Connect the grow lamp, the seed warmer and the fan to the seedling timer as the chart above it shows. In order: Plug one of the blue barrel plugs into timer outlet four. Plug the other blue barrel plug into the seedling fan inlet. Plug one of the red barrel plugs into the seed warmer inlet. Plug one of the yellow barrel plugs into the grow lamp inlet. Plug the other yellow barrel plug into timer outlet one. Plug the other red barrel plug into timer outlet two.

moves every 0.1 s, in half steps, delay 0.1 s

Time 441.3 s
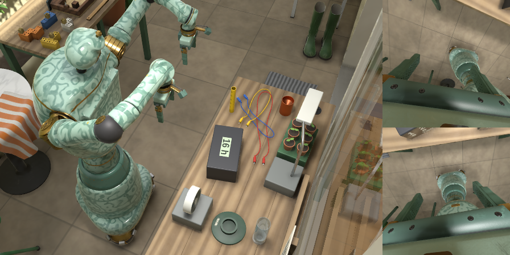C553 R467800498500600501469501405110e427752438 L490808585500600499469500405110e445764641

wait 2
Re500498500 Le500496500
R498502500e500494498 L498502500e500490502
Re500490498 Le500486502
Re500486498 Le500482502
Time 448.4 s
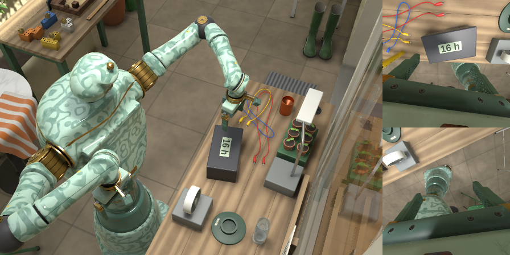C553 R435779387500600500444500417110e378735344 L533808491500600499443500418110e507747558

Le502508500
Le506524503
Le507536505
Le507538503
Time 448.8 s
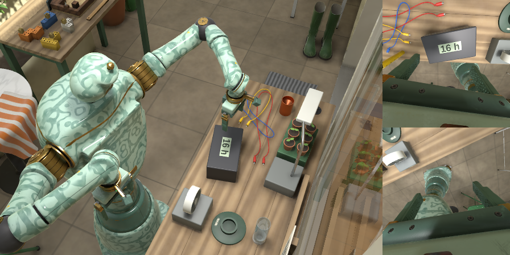C553 R435779387500600500444500417110e378735344 L533808491500600499443500418110e507750558

Le508536502
L498500500e506530501
L498500500e506530499
Le506532499
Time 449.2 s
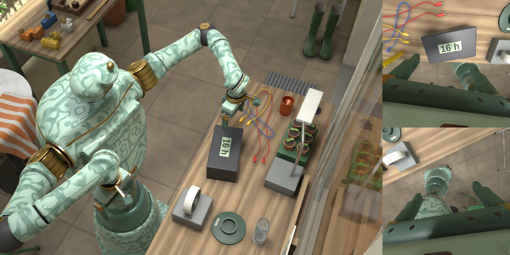C553 R435780387500600500444500417110e378735344 L533808491500600499443500418110e509759559

Le506528499
Le504522499
Re500500500 Le505524497
hold
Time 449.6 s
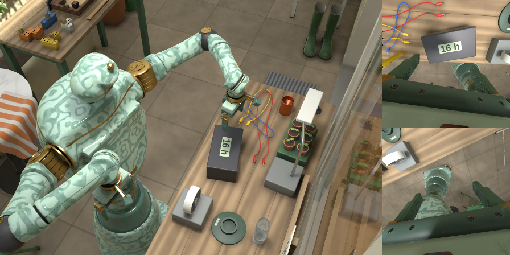C553 R435780387500600500444500417110e378735344 L533808491500600499443500418110e509763559

hold
hold
hold
L507506518500488500460
L517512538500472500460
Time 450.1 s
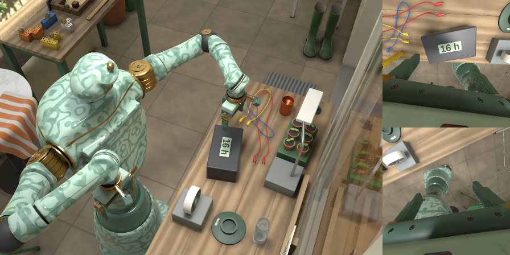C553 R435779387500600500444500417110e378735344 L533808491500600499444500417110e510765558

L528522564500454500460
L537528584500440500460
L542534600500430500460
L545538604500424500487
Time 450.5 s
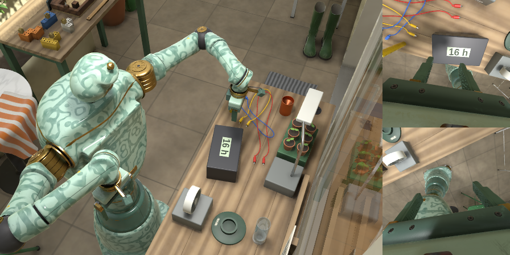C553 R435779387500600500444500417110e378735344 L539813503500600499472499404040e504767566

L543542606502424498500
L539544605502426498500
L537544605500428498500
L537546607500426498500
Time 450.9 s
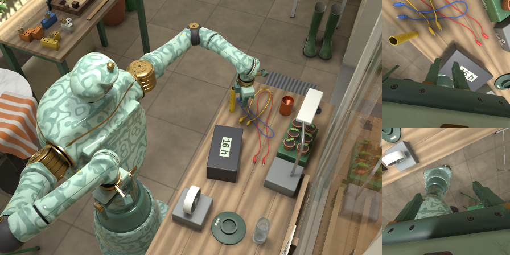C553 R435779387500600500444500417110e378735344 L548822525500600500527500404027e495769574

L535548604502428498500
L535548604502426498500
L535548604500424498500
L531552604500422498500
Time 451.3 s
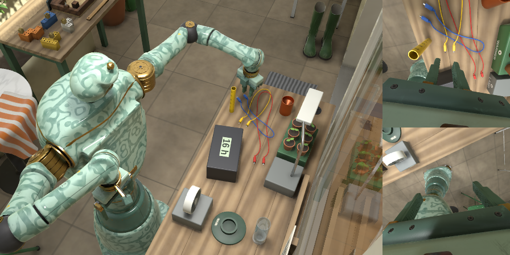C553 R435779387500600500444500417110e378735344 L556832548500600500574500432027e491769578

L521560592500420498500
L511568580502414498500
L501570567502412498500
L495572560503412496500
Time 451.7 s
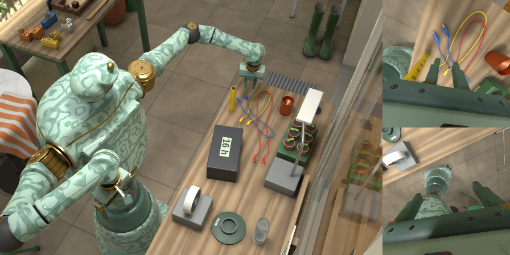C553 R435779387500600500444500417110e378735344 L561845568499600500599501487027e492770577

L493568548501426496500
L495562536500440498500
L498550520500466498500
L499538506500486498500
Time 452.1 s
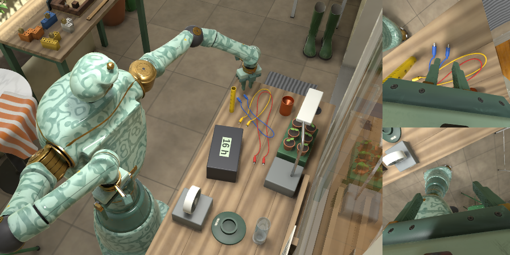C553 R435779387500600500444500417110e378735344 L560860579500600500591500542027e495773574

L498522500
L500506500500500500500
hold
hold
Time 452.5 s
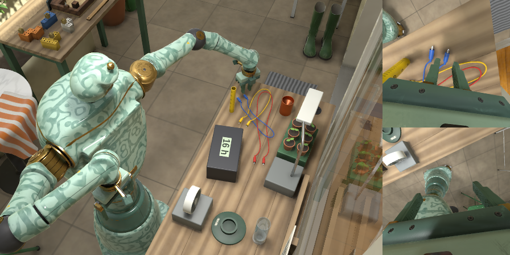C553 R435779387500600500444500417110e378735344 L560865580500600500588500548027e497775573

hold
hold
L498498498
hold
hold
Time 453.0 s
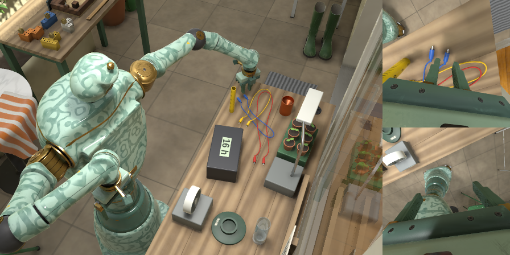C553 R435779387500600500444500417110e378735344 L560865580500600500588500548027e497775573

hold
L502520500
L502538498
L503546496
L502542498
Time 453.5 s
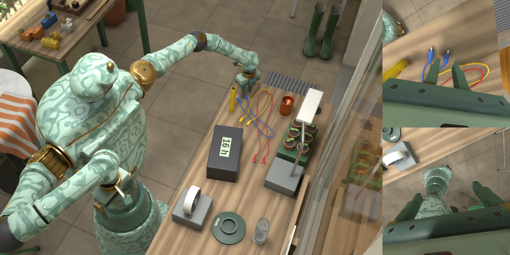C553 R435779387500600500444500417110e378735344 L560869580500600500588500548027e499777571

L500536500
L500526502
L500514500
L500504500
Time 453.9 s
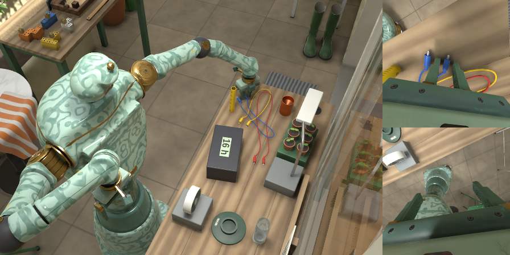C553 R435779387500600500444500417110e378735344 L560877580500600500588500548027e502782567

hold
L500502500502500500473
hold
L500502500500500500500
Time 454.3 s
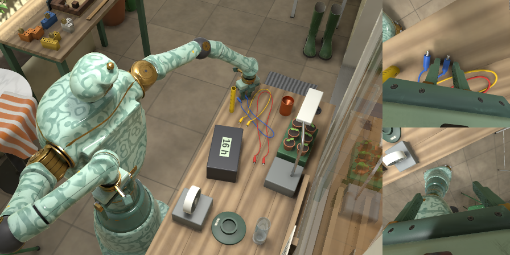C553 R435779387500600500444500417110e378735344 L560878580500600500588500548026e502782566

hold
hold
hold
L500482500
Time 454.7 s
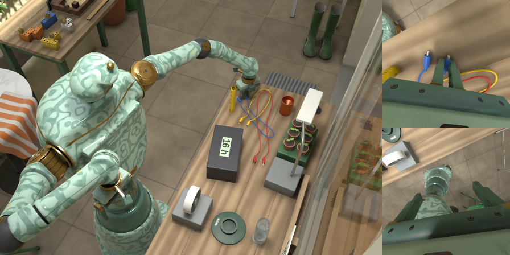C553 R435779387500600500444500417110e378735344 L560878579500600500588500548011e502782566

L505460497
L518436489500504500500
L535422478500508500500
L545416466500510500500
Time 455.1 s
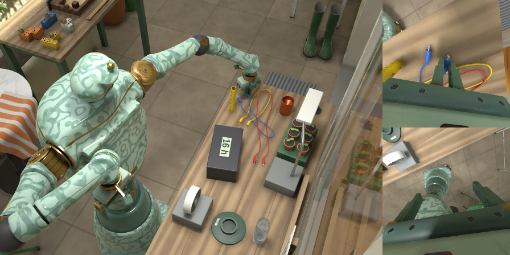C553 R435779387500600500444500417110e378735344 L562870579500600500588500547011e500778569

L550418452500514500500
L546426427498522498500
L536440407499530494500
L528452393500536492500
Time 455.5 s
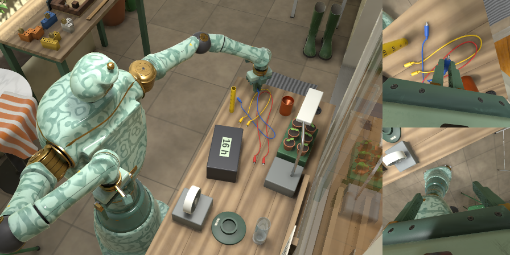C553 R435779387500600500444500417110e378735344 L572853568501600500593499536011e502775567

L521460388498538491500
L520464384498538491500
L518464383498538491500
L514460387500540490500e521488475
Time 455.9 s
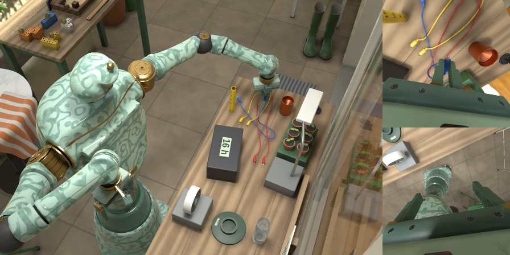C553 R435779387500600500444500417110e378735344 L577844545508600498599493510011e505773565

L507456387500542488500
L500448392503542486500
L494444395503544482500
L487438400506546481500
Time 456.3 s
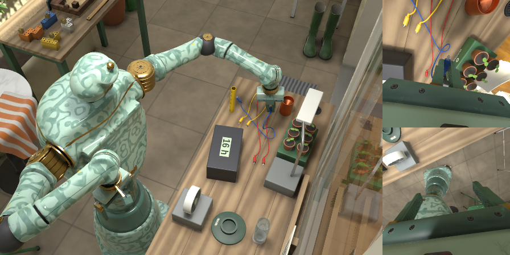C553 R435779387500600500444500417110e378734344 L579834521516599496596484479011e509771560

L482434403506548481500
L478430404508548479500
L476430404508550479500
L476430404508548479500
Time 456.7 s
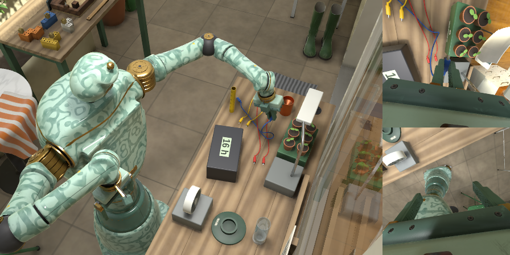C553 R435779387500600500444500417110e378734344 L576820500529595493580472447011e511769557

L478428404506548479500e518478469
L476426410508546479500e516474468
L478420414508544479500
L480416425508540481500
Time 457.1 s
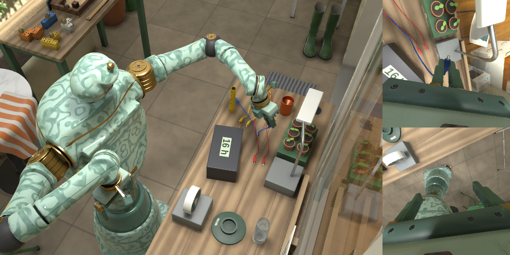C553 R435779387500600500444500417110e378734344 L570802477542590486546465419011e516763548

L481414437507534483500
L485412450507528485500
L487410459507524487500
L490410469509520487500
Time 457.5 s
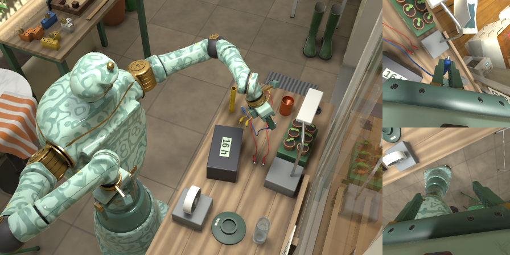C553 R435780387500600500444500417110e378734344 L567786466548585480523466409011e518758543

L490408476509516487500
L492406476507516487500
L492406478506516489500
L492406478506514489500
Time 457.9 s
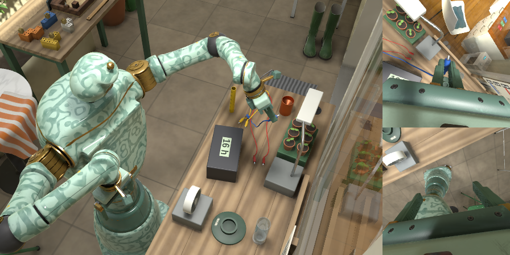C553 R435779387500600500444500417110e378734344 L565764459553582478505470405011e518748534

L492404478507514487500
L490404476509516487500
L489404473509516487500
L486412465509516487500
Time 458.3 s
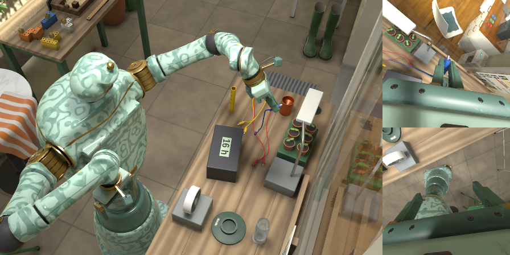C553 R435779387500600500444500417110e378734344 L563746455557579476493475403011e517741528

L482422454509516487500
L477444439508516489500
L473468428506514489500
L472496423506512491500
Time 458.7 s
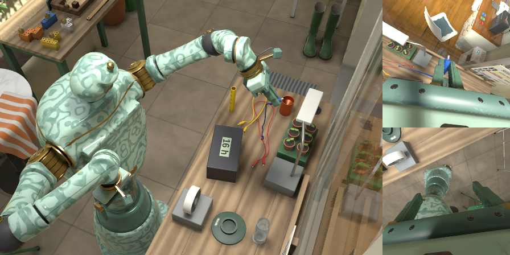C553 R435779387500600500444500417110e378734344 L559730445560576474480483404011e514731516

L470514421505510495500
L472526425505508497500
L471530427505506497500
L478524443504506499500
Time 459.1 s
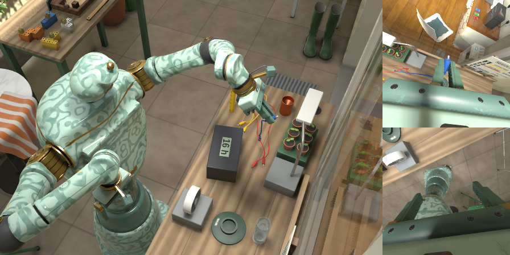C553 R435779387500600500444500417110e378734344 L553732428561574473472488405011e513730504

L483518460502504498500
L491508482
L497502495
hold
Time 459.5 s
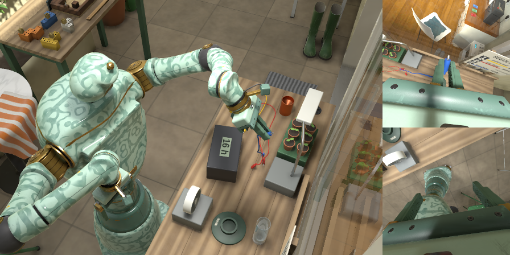C553 R435780387500600500444500417110e378734344 L550736419562574473470491405011e512731497

hold
hold
hold
hold
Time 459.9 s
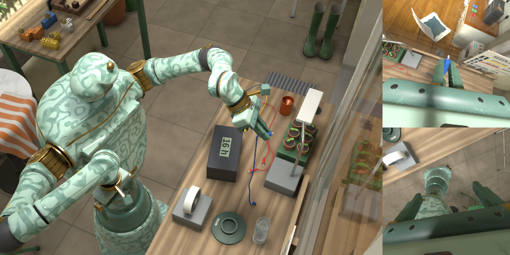C553 R435779387500600500444500417110e378734344 L550736419561574473469490405011e512731497

L497498504
hold
hold
hold
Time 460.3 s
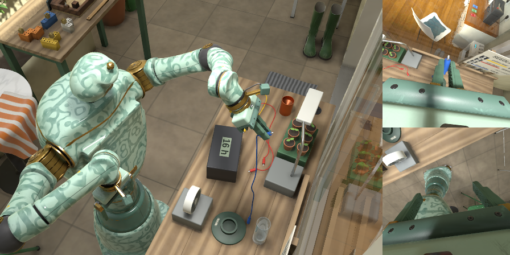C553 R435779387500600500444500417110e378734344 L550736419561574473469490405011e512731497

hold
hold
hold
hold
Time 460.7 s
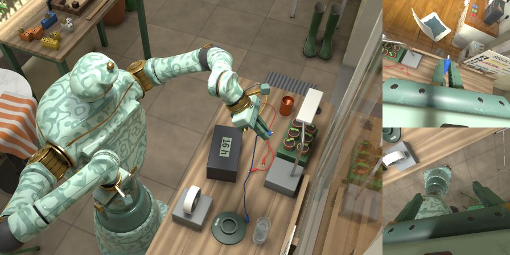C553 R435779387500600500444500417110e378734344 L550736419561574473469490405011e512731497

hold
hold
hold
hold
